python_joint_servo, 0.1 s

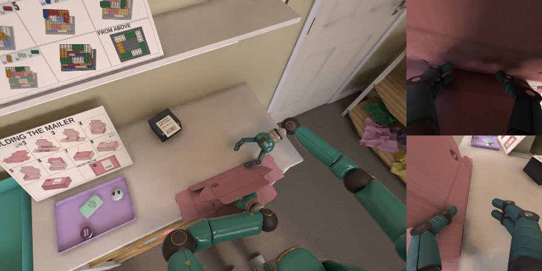R joints 52 35 -26 65 102 -75 2, 552 -99 60, 2 85 -53, 98 8 16, 64, tips 0 -41 146, 12 40 147, -12 40 147. L joints 74 22 -90 106 10 -97 26, 471 -6 21, 80 7 -60, -14 99 -8, 80, tips 0 49 146, 12 -48 146, -12 -48 147. Torso joints 473. Base. Camera 285 199 891, 45 -19 -87, -41 -91 -1
right.servo_j([0.899, 0.615, -0.453, 1.128, 1.787, -1.303, 0.037])
right.gripper.move(0.064)
right.move_thumb(0.000, -0.041, 0.146)
right.move_index(0.012, 0.040, 0.147)
right.move_middle(-0.012, 0.040, 0.147)
left.servo_j([1.289, 0.390, -1.573, 1.846, 0.178, -1.685, 0.459])
left.gripper.move(0.080)
left.move_thumb(0.000, 0.049, 0.146)
left.move_index(0.012, -0.048, 0.146)
left.move_middle(-0.012, -0.048, 0.147)
torso.move(0.473)
base.move(0.000, 0.000, 0.000)

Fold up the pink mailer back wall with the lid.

right.servo_j([0.933, 0.571, -0.396, 0.963, 1.821, -1.265, 0.003])
right.gripper.move(0.055)
right.move_thumb(0.000, -0.036, 0.146)
right.move_index(0.012, 0.035, 0.147)
right.move_middle(-0.012, 0.035, 0.147)
left.servo_j([1.291, 0.378, -1.580, 1.819, 0.200, -1.678, 0.438])
left.gripper.move(0.086)
left.move_thumb(0.000, 0.050, 0.146)
left.move_index(0.012, -0.057, 0.147)
left.move_middle(-0.012, -0.047, 0.147)
torso.move(0.472)
